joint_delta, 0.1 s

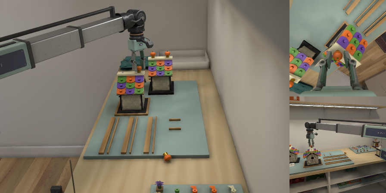R joints 40 94 205 205 0 -94 96, 718 -557 219, 0 0 -100, -70 72 0, 36. Torso joints 700. Base. Camera -977 -720 730, 93 8 -36, 6 -100 -5

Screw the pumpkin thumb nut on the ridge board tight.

R500500500500501500130500
